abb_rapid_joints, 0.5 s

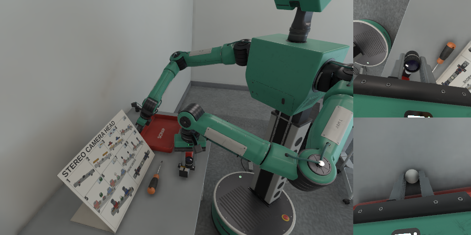R joints 67 57 -95 87 -132 63 92, 645 -474 18, 31 -32 -90, -71 -70 0, 28. L joints 68 18 -67 87 -113 103 121, 626 47 182, 1 0 -100, 87 -50 1, 30. Torso joints 748. Base. Camera 950 506 744, -43 -73 -54, -86 51 -1
T_ROB_R: MoveAbsJ [67.2,57.1,-95.1,87.2,-131.6,63.0,92.0], vmax, fine, tool0;
T_ROB_R: g_MoveTo 27.7;
T_ROB_L: MoveAbsJ [67.5,18.4,-67.3,86.6,-113.2,102.5,121.4], vmax, fine, tool0;
T_ROB_L: g_MoveTo 29.8;
Set_torso [748.2];
Set_base [0.0,0.0,0.0];

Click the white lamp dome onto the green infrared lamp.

T_ROB_R: MoveAbsJ [72.5,62.0,-94.5,95.3,-128.4,65.3,83.7], vmax, fine, tool0;
T_ROB_R: g_MoveTo 18.0;
T_ROB_L: MoveAbsJ [67.5,18.4,-67.3,86.7,-113.2,102.6,121.4], vmax, fine, tool0;
T_ROB_L: g_MoveTo 19.9;
